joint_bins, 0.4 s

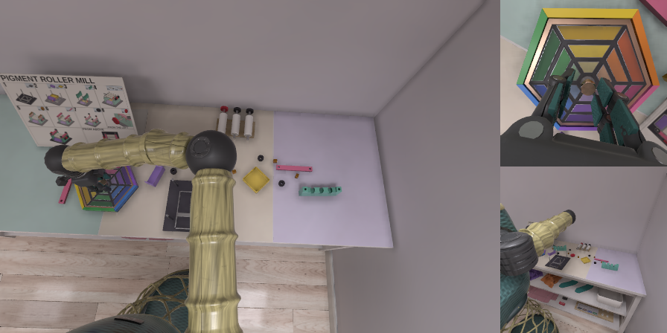R joints 93 -8 69 91 -87 -69 -13, 548 338 55, 0 0 -100, 93 37 0, 38. Torso joints 694. Base. Camera 364 -211 1000, 36 2 -93, 18 -98 5

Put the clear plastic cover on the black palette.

146 143 141 161 137 119 142 159 125 128 128 128
